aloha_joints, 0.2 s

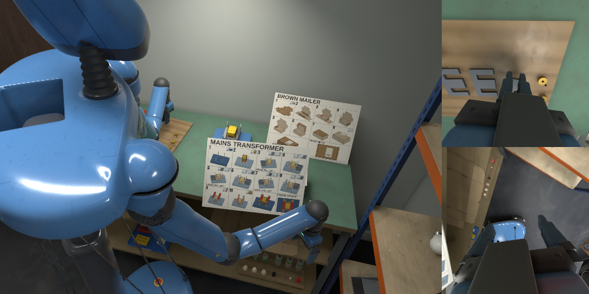R joints 3 27 81 0 -108 -3, 590 -241 906, 0 0 -100, 0 -100 0, 94. L joints 64 28 83 0 -109 -25, 312 682 926, 1 2 -100, 63 -78 -1, 15. Torso joints 708. Base. Camera 34 -693 1936, 31 69 -65, 92 -38 4
[1.109, 0.494, 1.443, 0.001, -1.909, -0.430, 0.16, 0.051, 0.471, 1.417, -0.001, -1.888, -0.051, 1.00, 0.708, 0.000, 0.000, 0.000]

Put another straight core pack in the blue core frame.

[1.019, 0.449, 1.553, -0.005, -1.930, -0.658, 0.00, 0.051, 0.471, 1.417, 0.000, -1.888, -0.051, 1.00, 0.708, 0.000, 0.000, 0.000]
